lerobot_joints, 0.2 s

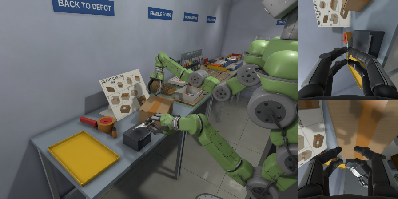R joints 20 41 51 19 97 -154 -128, 635 -272 173, 5 49 -87, -99 -7 -10, 30, tips 18 -23 146, 18 23 147, -18 23 147, -18 -23 147. L joints -14 -38 41 123 19 -68 18, 512 89 157, 90 -23 -38, -36 10 -93, 0, tips 19 5 146, 18 -7 147, -18 -8 146, -18 4 146. Torso joints 617. Base. Camera 257 750 614, 33 -85 -41, -93 -38 3
{"right_j1.pos": 20.0, "right_j2.pos": 40.7, "right_j3.pos": 51.1, "right_j4.pos": 19.5, "right_j5.pos": 97.0, "right_j6.pos": -153.9, "right_j7.pos": -127.6, "right_grip.pos": 24, "right_thumb_x.pos": 18.1, "right_thumb_y.pos": -23.0, "right_thumb_z.pos": 146.5, "right_index_x.pos": 18.4, "right_index_y.pos": 22.9, "right_index_z.pos": 146.6, "right_middle_x.pos": -18.4, "right_middle_y.pos": 23.4, "right_middle_z.pos": 147.0, "right_ring_x.pos": -18.4, "right_ring_y.pos": -23.0, "right_ring_z.pos": 146.5, "left_j1.pos": -13.8, "left_j2.pos": -37.9, "left_j3.pos": 40.9, "left_j4.pos": 122.7, "left_j5.pos": 19.1, "left_j6.pos": -67.8, "left_j7.pos": 17.7, "left_grip.pos": 0, "left_thumb_x.pos": 18.7, "left_thumb_y.pos": 4.7, "left_thumb_z.pos": 146.3, "left_index_x.pos": 18.4, "left_index_y.pos": -7.4, "left_index_z.pos": 146.9, "left_middle_x.pos": -18.4, "left_middle_y.pos": -7.8, "left_middle_z.pos": 146.1, "left_ring_x.pos": -18.4, "left_ring_y.pos": 4.4, "left_ring_z.pos": 145.9, "t1.pos": 616.8, "forward.pos": 0.0, "left.pos": 0.0, "turn_left.pos": 0.0}

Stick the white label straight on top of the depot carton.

{"right_j1.pos": 20.0, "right_j2.pos": 40.7, "right_j3.pos": 51.1, "right_j4.pos": 19.5, "right_j5.pos": 97.0, "right_j6.pos": -153.9, "right_j7.pos": -127.6, "right_grip.pos": 24, "right_thumb_x.pos": 18.1, "right_thumb_y.pos": -23.2, "right_thumb_z.pos": 146.5, "right_index_x.pos": 18.4, "right_index_y.pos": 23.2, "right_index_z.pos": 146.7, "right_middle_x.pos": -18.4, "right_middle_y.pos": 23.8, "right_middle_z.pos": 146.6, "right_ring_x.pos": -18.4, "right_ring_y.pos": -23.5, "right_ring_z.pos": 146.5, "left_j1.pos": -13.4, "left_j2.pos": -37.7, "left_j3.pos": 40.8, "left_j4.pos": 122.5, "left_j5.pos": 19.6, "left_j6.pos": -67.8, "left_j7.pos": 17.2, "left_grip.pos": 0, "left_thumb_x.pos": 18.7, "left_thumb_y.pos": -2.2, "left_thumb_z.pos": 143.1, "left_index_x.pos": 18.4, "left_index_y.pos": 4.0, "left_index_z.pos": 142.1, "left_middle_x.pos": -18.4, "left_middle_y.pos": 1.2, "left_middle_z.pos": 142.2, "left_ring_x.pos": -18.4, "left_ring_y.pos": -4.0, "left_ring_z.pos": 142.3, "t1.pos": 616.8, "forward.pos": 0.0, "left.pos": 0.0, "turn_left.pos": 0.0}
